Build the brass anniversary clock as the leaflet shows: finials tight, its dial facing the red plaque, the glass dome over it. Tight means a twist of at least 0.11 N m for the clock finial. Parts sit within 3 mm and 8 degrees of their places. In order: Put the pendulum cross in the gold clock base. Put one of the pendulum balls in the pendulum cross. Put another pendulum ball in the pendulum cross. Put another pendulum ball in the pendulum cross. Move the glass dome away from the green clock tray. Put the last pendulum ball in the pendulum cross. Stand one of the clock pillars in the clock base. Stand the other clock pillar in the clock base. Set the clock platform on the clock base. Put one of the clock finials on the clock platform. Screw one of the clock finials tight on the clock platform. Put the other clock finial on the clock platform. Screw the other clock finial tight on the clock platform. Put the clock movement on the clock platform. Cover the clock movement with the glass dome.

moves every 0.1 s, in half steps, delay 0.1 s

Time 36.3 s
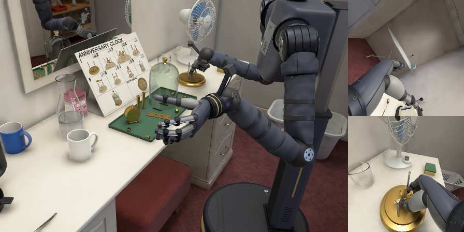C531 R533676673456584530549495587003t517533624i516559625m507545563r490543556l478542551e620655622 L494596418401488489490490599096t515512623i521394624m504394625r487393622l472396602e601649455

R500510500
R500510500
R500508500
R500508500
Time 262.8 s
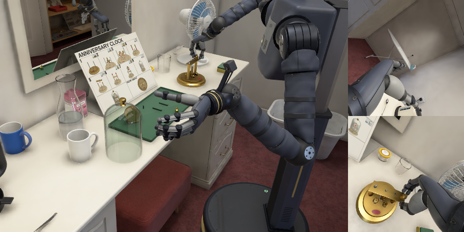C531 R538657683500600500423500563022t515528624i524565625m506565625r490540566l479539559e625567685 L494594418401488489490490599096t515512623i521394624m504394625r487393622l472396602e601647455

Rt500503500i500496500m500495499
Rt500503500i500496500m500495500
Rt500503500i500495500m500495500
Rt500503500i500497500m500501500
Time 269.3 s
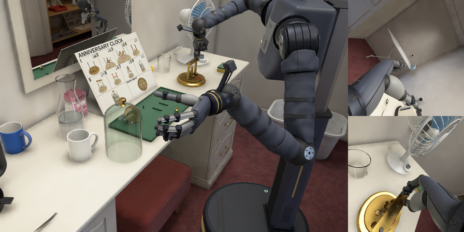C531 R538657683500600500550500586004t506538622i524556625m507559625r490540559l479540554e597582686 L494594418401488489490490599096t515512623i521394624m504394625r487393622l472396602e601647455

R502498498500534498500t516524490r500501498l500501498
hold
Rt517522491i497487495m500491496r500501499
Ri497485494m501494497l500501499
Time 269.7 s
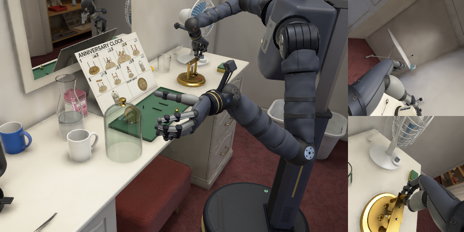C531 R538657682500600500557500582001t509540622i525559625m505553622r490541557l478541552e594583685 L494594418401488489490490599096t515512623i521394624m504394625r487393622l472396602e601647455

hold
Rt516522490i496484493r499501499
hold
Rt517522490i495483493m500496498r499502499
R500500500500500500500
hold
Rt517522490i495484494
hold
Rt518522490i495482493
R500500500i495481492m500497499
hold
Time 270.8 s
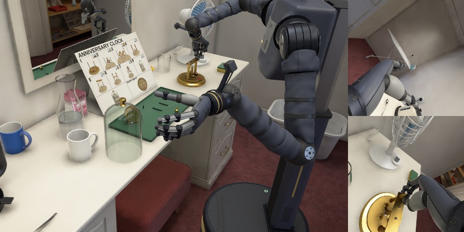C531 R538657682501600500557500582001t511540623i526561626m506552622r490543556l478542551e594583685 L494594418401488489490490599096t515512623i521394624m504394625r487393622l472396602e601647455

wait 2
Rt511515494i496487495m500499499
Rt503503499i499497499m500499500
Rt500499500i500501500m500501500
Rt501497500i500502500m500503500
Rt501497500i500503500m500504500
Rt502494500i500505499m500507501r500499501l500500501
Rt503489501i498506499m500512502r500498504l501498503
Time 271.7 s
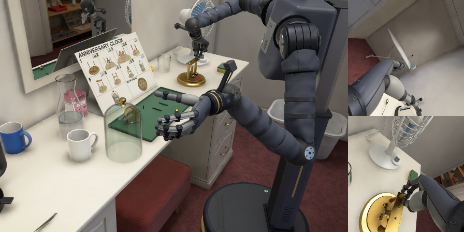C531 R539657682501600500557500582008t511537623i526564626m506555622r490543556l478542551e594583685 L494594418401488489490490599096t515512623i521394624m504394625r487393622l472396602e601647455

Rt503491502i498503500m500514503r500499503l500499503
R500500500m500507502r500499506l501498505
Rt502498501i499499500l500499503
Ri499499500r500500504
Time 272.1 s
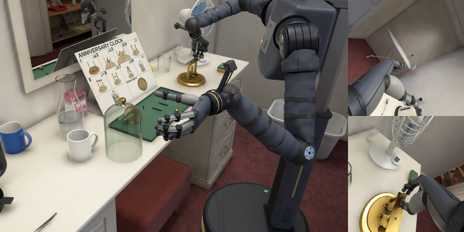C531 R538657682501600500557500582025t514528624i524568626m506568625r490541561l478540555e594583685 L494594418401488489490490599096t515512623i521394624m504394625r487393622l472396602e601647455

Rr500500502l500500502
Rr500500502
Rt501498500
Rr500500502l501500501
Rr500499501l501500501
hold
Rl500500501
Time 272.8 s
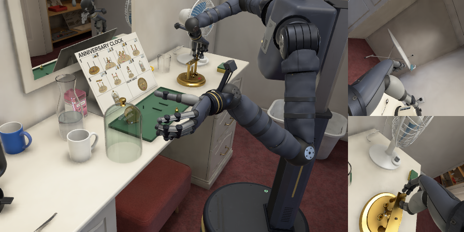C531 R538657682501600500557500582025t515528624i524567626m506567625r490540566l479539559e594583685 L494594418401488489490490599096t515512623i521394624m504394625r487393622l472396602e601647455

Rt501498501
R500500500500486500500
R498498502500446502500t500497501
R500498504500408502500
R502498502500394500500t499497500
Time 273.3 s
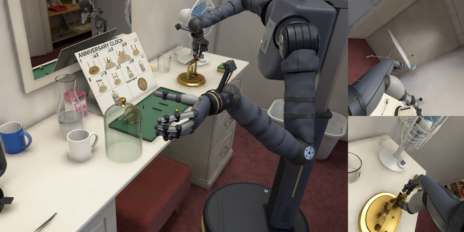C531 R538657683500600500523500597026t516526625i524567626m506567625r490540566l478539559e602580687 L494594418401488489490490599096t515512623i521394624m504394625r487393622l472396602e601647455

R504498500500392500500t499499500
R502500498500390500500t500501500
R502500498502402502500
R502498500502444502500
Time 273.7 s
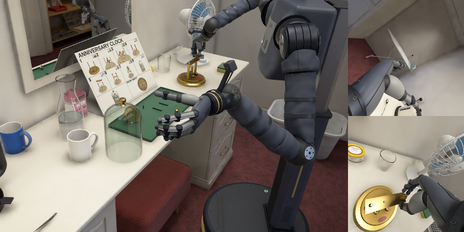C531 R539657683500600501444499583026t515526625i524567626m506567625r490540566l478539559e619571686 L494594418401488489490490599096t515512623i521394624m504394625r487393622l472396602e601647455

R502498500500482502500
R498500500
hold
hold
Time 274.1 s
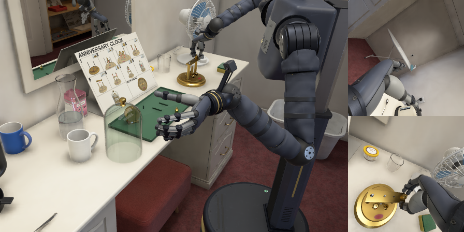C531 R538657683499600500442499581026t515526625i524567626m506567625r490540566l478539559e621570686 L494594418401488489490490599096t515512623i521394624m504394625r487393622l472396602e601647455

Rt500503500i500498500m500499501
Rt500507500i500494500m500496501
Rm500495500
Rt500506500i500494500m500494500
Rt500506500i500494500m500494500
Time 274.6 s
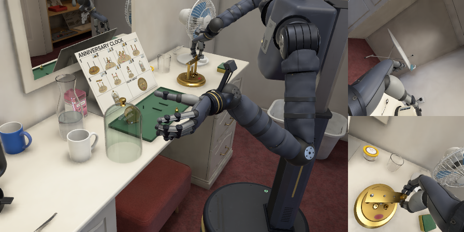C531 R538657683499600500442499581015t515532625i524562626m506563626r490540566l478539559e621570686 L494594418401488489490490599096t515512623i521394624m504394625r487393622l472396602e601647455

Rt499506500i500494500m500494500
Rt500503499i500497499m500498499
Rt501513495i499493497m500494497r500500499l501500499
Rt502523490i498489495m500490494r500500497l501500497
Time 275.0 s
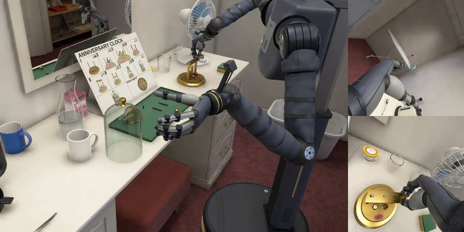C531 R538657683499600500442499581010t515535625i524559626m506560626r490540566l478539559e621570686 L494594418401488489490490599096t515512623i521394624m504394625r487393622l472396602e601647455

Rt503528487i497486494m500487493
Rr500500497
Rt503526489m499487494r500500497l501500498
Rl501500498
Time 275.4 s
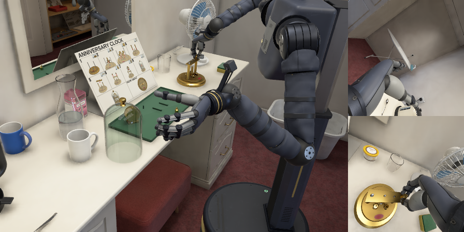C531 R538657683499600500442499581007t516537624i525558625m507560625r490540562l479540556e621570686 L494594418401488489490490599096t515512623i521394624m504394625r487393622l472396602e601647455

Rr500500497l500500498
R500496502i497487495r500501497l500500498
hold
Rr500501498l500501498
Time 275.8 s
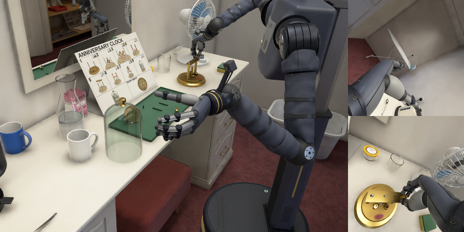C531 R538657683499600500442499581007t516536624i525558625m506559625r490541558l478540553e621570686 L494594418401488489490490599096t515512623i521394624m504394625r487393622l472396602e601647455

R500496500500500500500
hold
R500498500500506500500r500501499l500501499
R500496500500526500500
R500496500500546500500
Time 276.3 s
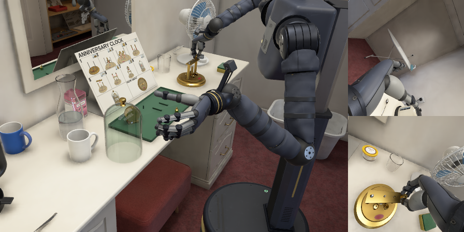C531 R538657683499600500449500586007t516537624i525558625m506559625r490542557l478541552e619571686 L494594418401488489490490599096t515512623i521394624m504394625r487393622l472396602e601647455

R500498500500554500500r500501499l500501499
R500498500500554500500
R500498500500554498500t505523490i497489496m500488494
R502498502500554498500t507521492i497491497m500489495r499501499
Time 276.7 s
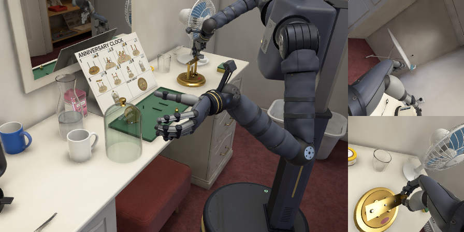C531 R538657682500600500487500599006t511537624i525557625m506560626r490542556l478542551e610576687 L494594418401488489490490599096t515512623i521394624m504394625r487393622l472396602e601647455

R502496502500554500500t509523491i497490496m499487494
R502496500500554500500t511526489i497489496m498485493
R502498500500556498500
R502498500500556498500t512526489i497490496m499484492e458510496
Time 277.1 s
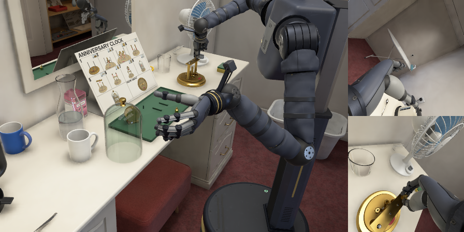C531 R538657683500600500527500596005t510538623i524555625m505561626r489543556l478542551e601581686 L494594418401488489490490599096t515512623i521394624m504394625r487393622l472396602e601647455

R502496500500554500500t513526489
R502496500500548500500
R504498500500528500500t514525489
hold
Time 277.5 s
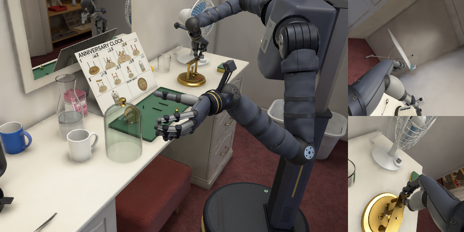C531 R537657683500600500556500583004t514539624i524554624m504561626r489543556l478542551e595582685 L494594418401488489490490599096t515512623i521394624m504394625r487393622l472396602e601647455

Rt510524489m502482491
R500498496t498515493m502481490
Rt493514493i498489495m501487493
hold
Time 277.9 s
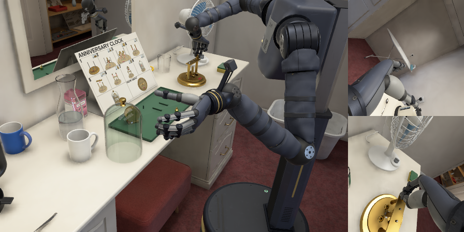C531 R539657684500600501557499582000t526549620i524556625m509557625r489543556l478542551e595582686 L494593418401488489490490599096t515512623i521394624m504394625r487393622l472396602e601647455

L498502496
R493500491t493513494m498488494
R500498498500500500500 B500500500
Ri496486495
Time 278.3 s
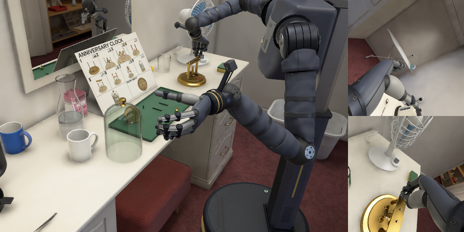C531 R539657684500600501558499582000t525550620i525558625m506557625r489543556l478542551e595582686 L494593418401488489490490599096t515512623i521394624m504394625r487393622l472396602e601647455

hold
L500502498
R500498498500500500500
hold
Rm500490495
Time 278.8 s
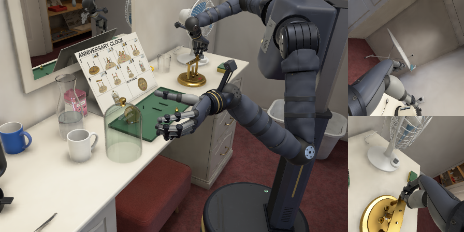C531 R539657685501600502559498581000t523550620i523558626m506554624r489543556l478542551e595582686 L494594418401488489490490599096t515512623i521394624m504394625r487393622l472396602e601647455

Rt495513493i498485494
hold
Rt495510495i498487495m500493496r500500501l501499501
Rt493497500i498496497m500501499r500500503l500500502
Rt492482504i500505499m500510501r500498507l501497505
Rt492477505i500509500m500513502l501498504
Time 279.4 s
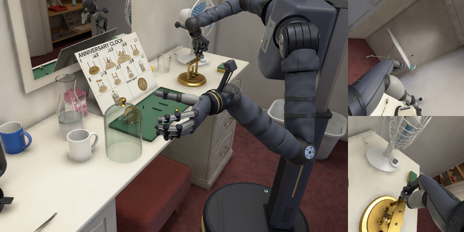C531 R539656685500600502559498581000t522546620i524560625m506559624r490542560l478540554e595582686 L494594418401488489490490599096t515512623i521394624m504394625r487393622l472396602e601647455

Rt491476505l500499503
Rt490476504r500500502l500500502
Rt490479502r500500502
Rt496493500l501500502
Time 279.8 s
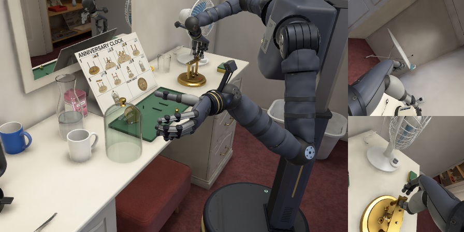C531 R539656684500600502559498581031t512521624i524567626m506567625r490541564l478540557e595582686 L494594418401488489490490599096t515512623i521394624m504394625r487393622l472396602e601647455

R498504496t501503500r500500502
R493506485496496502500t503506500l500500502
R493506483496476502500t503506500l500500501
R497504490498446502500r500499501
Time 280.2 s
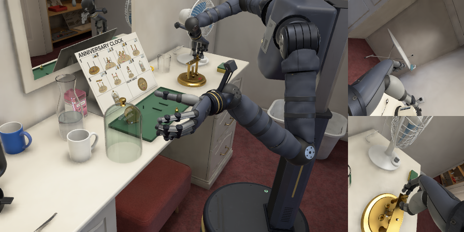C531 R538657682499600500548500588022t516530624i524567626m506567626r490541565l478540559e595582686 L494594418401488489490490599096t515512623i521394624m504394625r487393622l472396602e601647455

R500502496500424500500l501499501
R502502496500418500500t498496501
R502502496500416500500t498495501
R500500498500416500500t498495501
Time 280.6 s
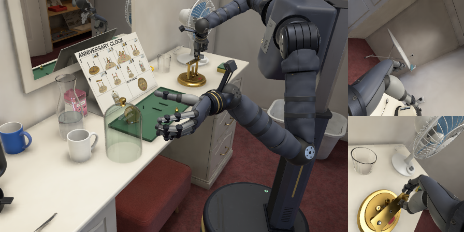C531 R538658682500600499489501599025t515527625i524567626m506567626r490540566l479539560e607578687 L494594418401488489490490599096t515512623i521394624m504394625r487393622l472396602e601647455

R502500500500416500500t499499500
R502500500500418500500
R502498502500436500500t500501500
R502498502500468502500
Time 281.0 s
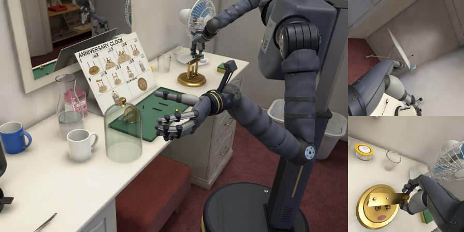C531 R538658682501600499444501583026t515526625i524567626m506567626r490540566l479539560e619571686 L494594418401488489490490599096t515512623i521394624m504394625r487393622l472396602e601647455

hold
hold
R498500500500500500500
hold
R500498500
